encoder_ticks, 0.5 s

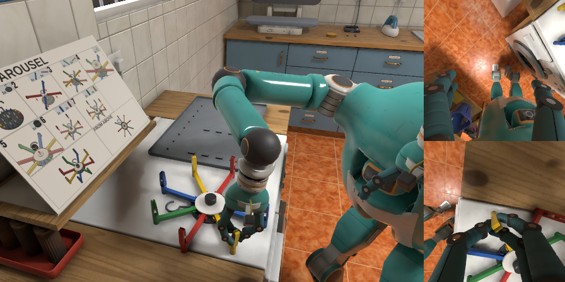R joints 120 53 -79 100 -89 87 -74, 535 -82 55, 16 -4 -99, 84 -53 16, 0, tips 0 -8 144, 12 11 147, -12 -4 141. L joints 118 64 -43 124 -58 112 6, 346 136 206, 0 0 -100, 0 -100 0, 126, tips 0 75 145, 12 -74 147, -12 -74 147. Torso joints 380. Base. Camera 807 272 589, -43 -73 -54, -86 51 -1
3412,2652,1150,3189,1033,3042,1203,0,0,-8,144,12,11,147,-12,-4,141,3392,2776,1560,3456,1386,3325,2118,126,0,75,145,12,-74,147,-12,-74,147,380,0,0,2048

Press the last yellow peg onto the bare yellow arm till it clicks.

3415,2653,1152,3186,1038,3047,1200,0,0,-11,144,12,13,147,-12,-2,141,3392,2776,1560,3455,1386,3325,2118,126,0,75,145,12,-74,147,-12,-74,147,380,0,0,2048
